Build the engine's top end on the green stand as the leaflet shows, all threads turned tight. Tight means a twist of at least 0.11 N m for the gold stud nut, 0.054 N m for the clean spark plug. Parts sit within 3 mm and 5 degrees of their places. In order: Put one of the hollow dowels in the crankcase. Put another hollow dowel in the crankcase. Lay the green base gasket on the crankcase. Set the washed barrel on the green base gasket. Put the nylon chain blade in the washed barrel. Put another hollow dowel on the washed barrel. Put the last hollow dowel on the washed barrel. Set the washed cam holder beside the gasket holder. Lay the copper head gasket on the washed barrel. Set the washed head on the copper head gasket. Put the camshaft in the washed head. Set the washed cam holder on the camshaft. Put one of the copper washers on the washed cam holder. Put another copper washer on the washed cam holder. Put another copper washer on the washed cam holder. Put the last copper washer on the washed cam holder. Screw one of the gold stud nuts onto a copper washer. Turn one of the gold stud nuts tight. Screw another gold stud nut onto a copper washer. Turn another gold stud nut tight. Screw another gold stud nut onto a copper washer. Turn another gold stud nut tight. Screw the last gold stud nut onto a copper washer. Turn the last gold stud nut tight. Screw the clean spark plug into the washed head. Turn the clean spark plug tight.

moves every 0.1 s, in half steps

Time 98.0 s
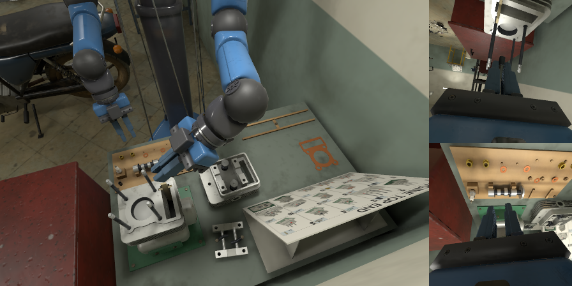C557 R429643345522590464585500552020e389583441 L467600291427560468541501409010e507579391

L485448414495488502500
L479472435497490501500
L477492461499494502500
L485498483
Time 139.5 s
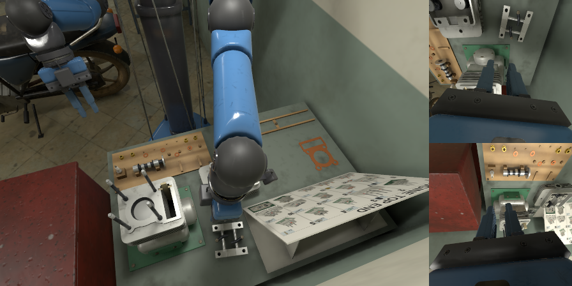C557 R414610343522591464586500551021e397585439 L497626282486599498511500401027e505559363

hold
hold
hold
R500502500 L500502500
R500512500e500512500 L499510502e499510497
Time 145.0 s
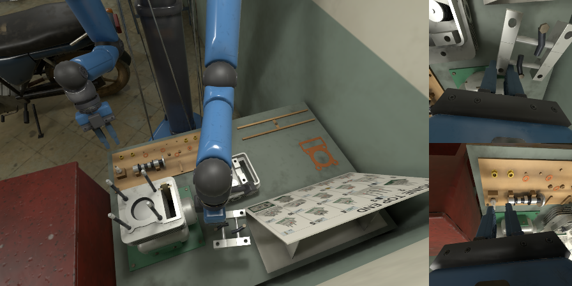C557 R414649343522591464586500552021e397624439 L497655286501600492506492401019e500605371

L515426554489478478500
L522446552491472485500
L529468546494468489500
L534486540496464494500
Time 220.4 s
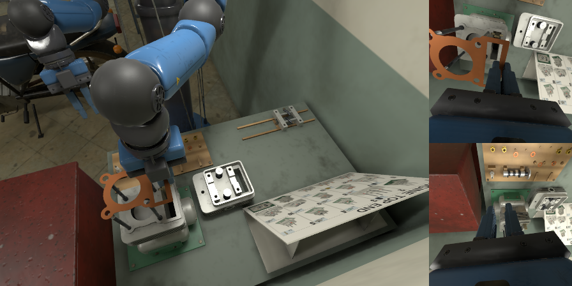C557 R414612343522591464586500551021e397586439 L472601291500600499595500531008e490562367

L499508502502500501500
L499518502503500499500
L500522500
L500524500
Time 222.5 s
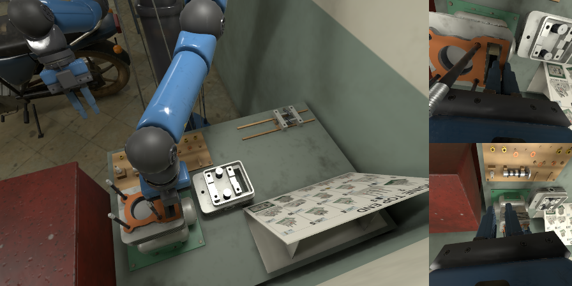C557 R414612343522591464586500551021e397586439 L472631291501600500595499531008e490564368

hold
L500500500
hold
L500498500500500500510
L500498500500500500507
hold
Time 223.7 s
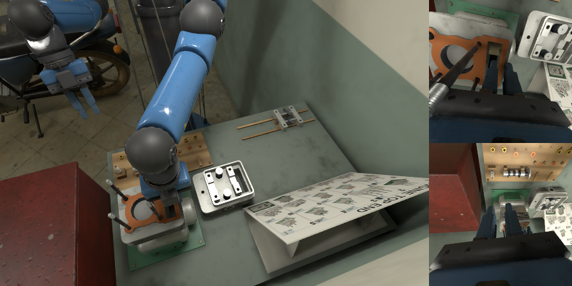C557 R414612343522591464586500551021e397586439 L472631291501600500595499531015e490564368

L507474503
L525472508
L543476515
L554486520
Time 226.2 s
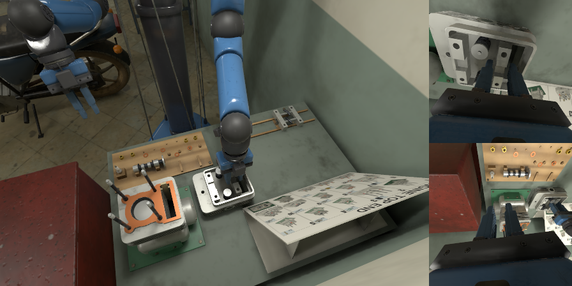C557 R414612343522591464586500551021e397586439 L512662317504599487595500531030e506585402

L500520500
L500514500
hold
L500502500
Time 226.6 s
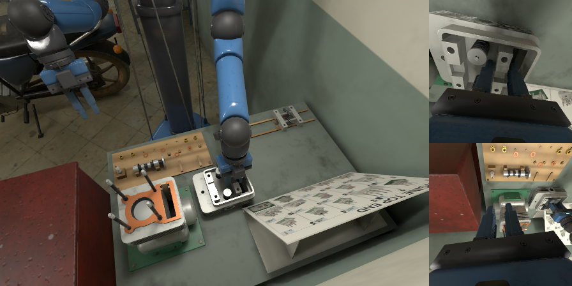C557 R414612343522591464586500551021e397586439 L512665317504599487595500531030e506585401

hold
hold
L499498502498500499470
hold
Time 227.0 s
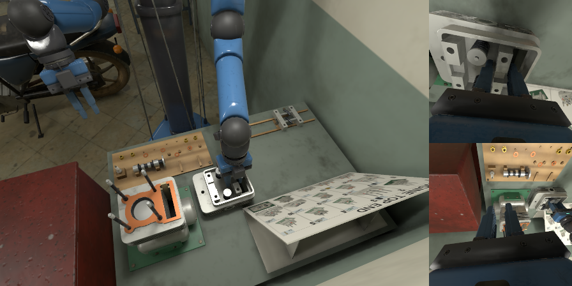C557 R414612343522591464586500551021e397586439 L512665317505599487595500531030e506585402

hold
hold
hold
hold
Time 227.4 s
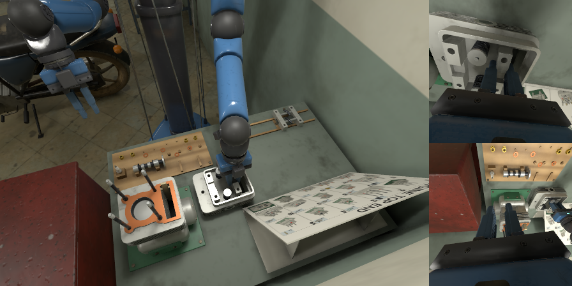C557 R414612343522591464586500552021e397586439 L512665317505599486595500531019e506585402

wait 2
L501494498
L501484498
L500466500
L499446497
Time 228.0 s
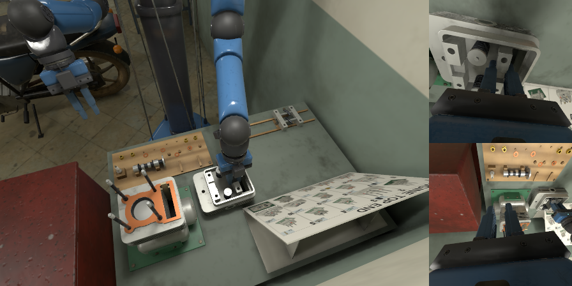C557 R414612343522591464586500551021e397586439 L513664318506599488595498531019e506585403

L497436497
L496428498
L497442501
L498464499
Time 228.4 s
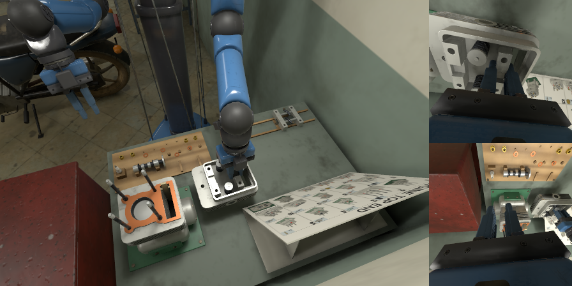C557 R414612343522591464586500551021e397586439 L512651318506599487595498531019e506586405

L498482499498500504500
hold
hold
hold
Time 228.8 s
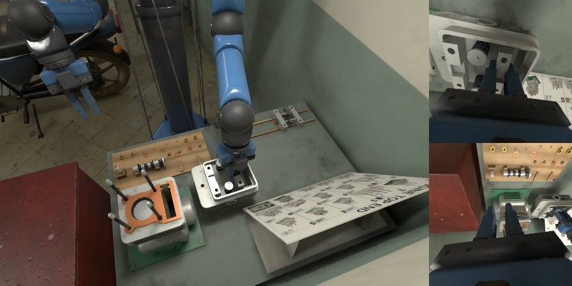C557 R414612342522591464586500551021e397586439 L513650317506599488595498531019e506586404

hold
L497488501496500505500
L498484499
L499478497498500504500
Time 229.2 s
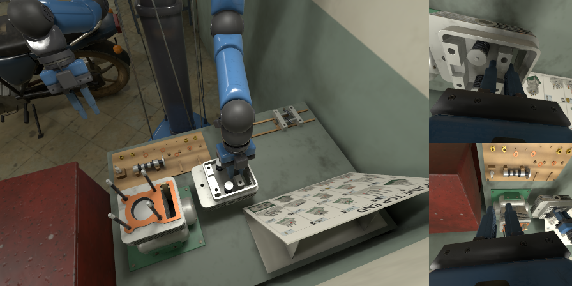C557 R414612343522591464586500551021e397586439 L512650317505599487595499531019e506586405

L498464488499500502500
L497446481500500500500
L498428473
L498412467
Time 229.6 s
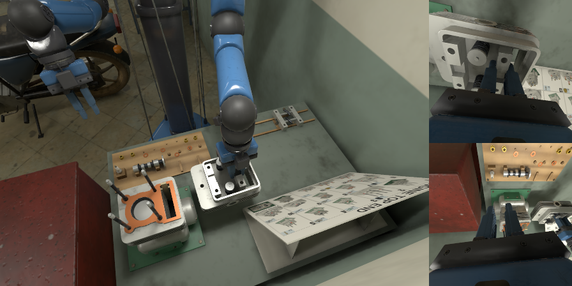C557 R414612343522591464586500551021e397586439 L513641313506599489595497531019e506584400

L498402462495502507500
L499396461494504510500
L496392462494504510500
L494390463491506511500
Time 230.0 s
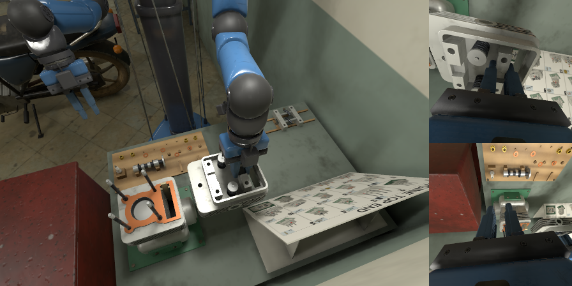C557 R414612343522591464586500551021e397586439 L513623305502599487596501529019e507580390

L486392464488506513500
L478392465488506513500
L464396466488506513500
L450404469488504513500
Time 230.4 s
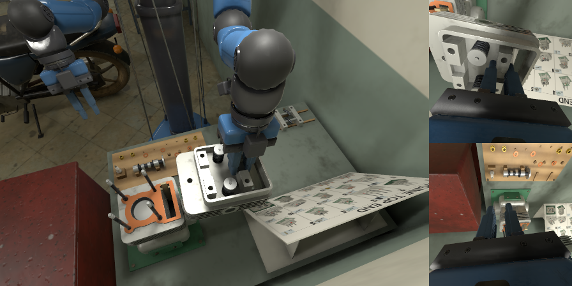C557 R414612343522591464586500551021e397586439 L508599296494598481597511523019e508574380

L431418472491502511500
L415434476494498509500
L404452482498496504500
L399468487502494501500
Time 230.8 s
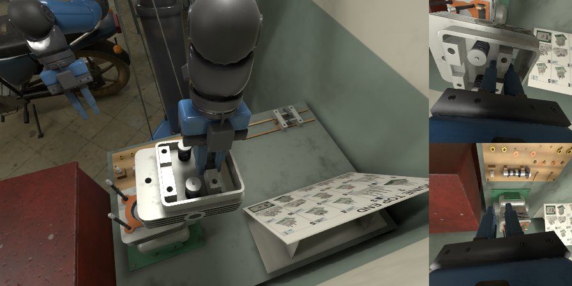C557 R414612343522591464586500551021e397586439 L491586290491597478596514524019e501568372

L400482492505494498500
L401490499506494496500
L414492504505494493500
L432494507503496493500
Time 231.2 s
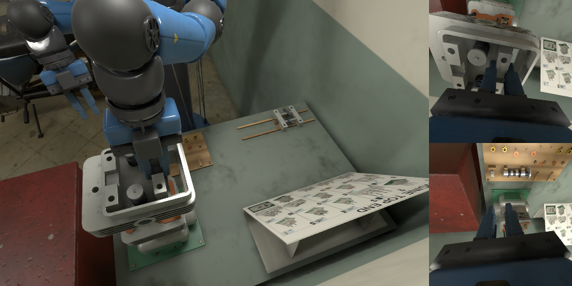C557 R414612342522591464586500551021e397586439 L469586288499599484595505530019e488562368

L452494506502500494500
L467492506501500498500
L483488504500500500500
L494490504
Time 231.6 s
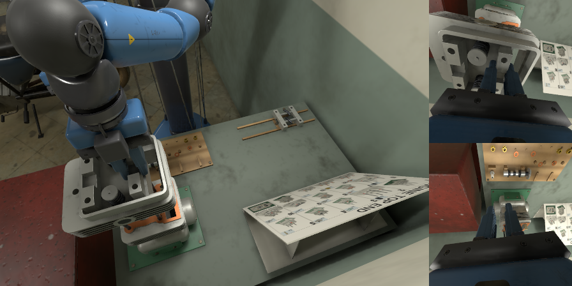C557 R414612343522591464586500551021e397586439 L461587289505599487595499531019e483559366

hold
L498488504
hold
L498488504496500505500
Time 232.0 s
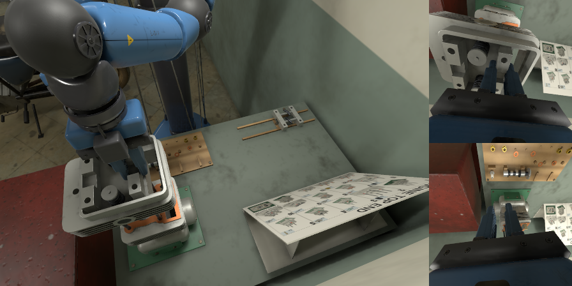C557 R414612343522591464586500551021e397586439 L461587289505599487595499530019e483559366

hold
L498494504
L498500504
L498504506
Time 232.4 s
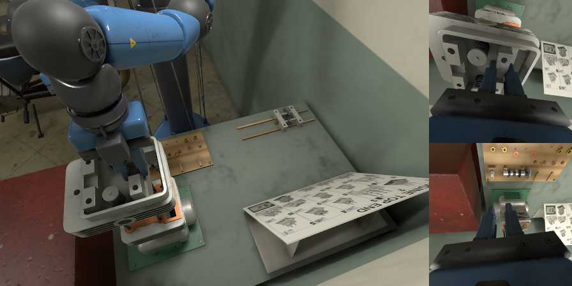C557 R414612343522591464586500551021e397586439 L461588289504599486595500530019e483560367

L498504504
L498502504
L498498504
hold
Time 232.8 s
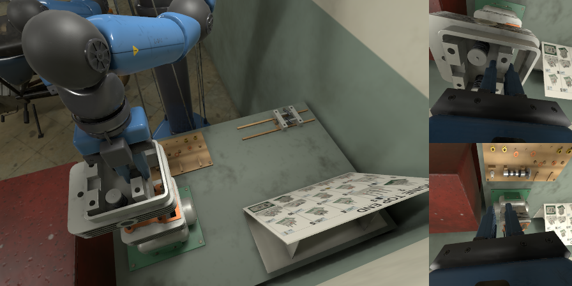C557 R414612343522591464586500551021e397586439 L461591289504599486595500530019e483561368

hold
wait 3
L498486504
L498486506
hold
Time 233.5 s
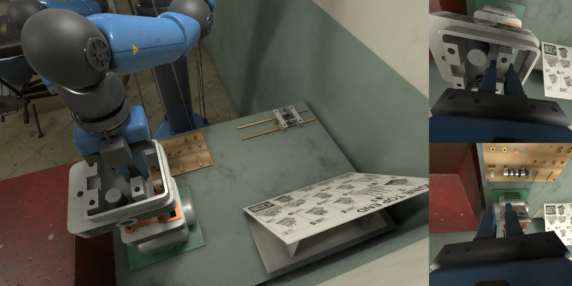C557 R414612342522591464586500551021e397586439 L461591289505599486595500531019e483561368

hold
L498496504
L498506504
L498522504
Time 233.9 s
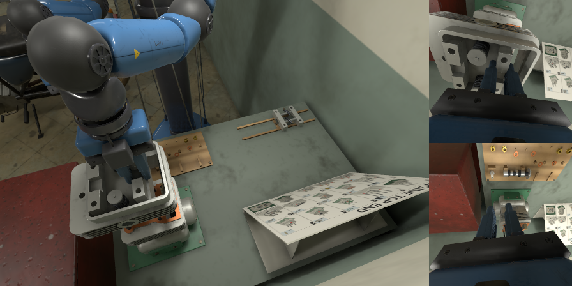C557 R414612343522591464586500551021e397586439 L461593289504599486595500531019e483562369

L498538504
L500548504498500504500
L498548504
L498546504
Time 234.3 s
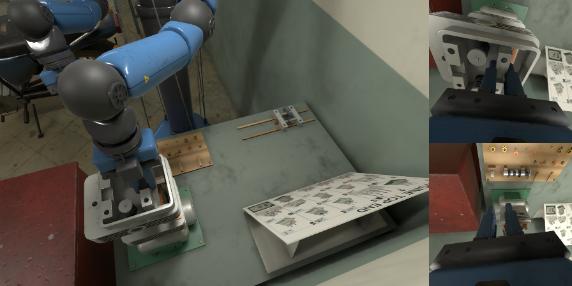C557 R414612342522591464586500551021e397586439 L461607289504599486595500531019e484565371

L498540504
L498526504
L498512504
L499502502
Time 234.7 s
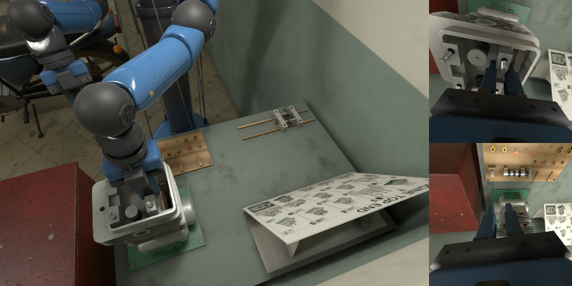C557 R414612342522591464586500551021e397586439 L461614289504599486595500531019e485566373

L499498502
L498494504
L497492507
L496492505
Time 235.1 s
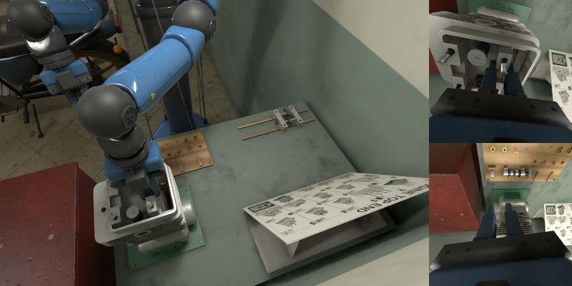C557 R414612342522591464586500552021e397586439 L461615289504599486595500531019e485566373

L495494502
L498492504
L501492507
L500496504
